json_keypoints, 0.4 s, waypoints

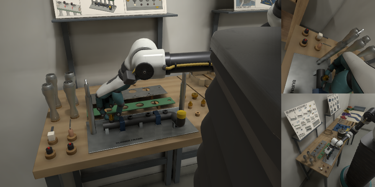R 363 -361 55, 0 -1 -100, 100 -4 0, 6, tips 15 31 124, 16 62 125, 7 44 64, -9 40 58, -22 41 52. Base. Camera 191 156 393, 13 -89 -44, -99 -14 -2
{"arm": {"points": [363.7, -359.8, 174.8, 350.1, -360.9, 54.9, 376.4, -361.9, 54.8], "thumb": [14.7, 31.4, 123.9], "index": [16.1, 61.8, 125.3], "middle": [7.0, 43.7, 64.4], "ring": [-9.1, 40.4, 57.7], "little": [-22.0, 40.8, 52.0]}, "base": [0.0, 0.0, 0.000]}

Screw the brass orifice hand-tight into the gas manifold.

{"arm": {"points": [363.3, -360.6, 175.2, 354.6, -367.4, 55.2, 372.5, -354.5, 55.2], "thumb": [14.7, 34.4, 123.9], "index": [15.6, 58.6, 124.8], "middle": [6.0, 43.7, 73.9], "ring": [-10.2, 40.4, 65.7], "little": [-21.0, 38.8, 59.5]}}
